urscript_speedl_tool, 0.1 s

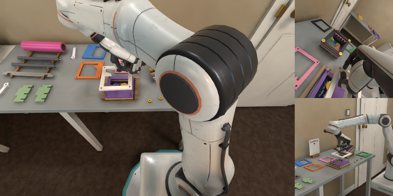R -73 439 455, 0 100 -3, 100 0 4, 1, tips 24 51 155, 26 82 156, 9 64 89, -15 60 80, -31 59 73. Base. Head 0 54. Camera 1329, 0 81 58, 100 0 0

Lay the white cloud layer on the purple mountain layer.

speedl(in_tool([-0.004, -0.002, 0.006, 0.00, 0.02, 0.03]), a=5)
rq_move(255)
set_thumb([0.000, 0.000, 0.000])
set_index([0.000, 0.000, 0.000])
set_middle([0.000, 0.000, 0.000])
set_ring([0.000, 0.000, 0.000])
set_little([0.000, 0.000, 0.000])
set_base([0.000, 0.000, 0.00])
set_head([0.00, 0.00])
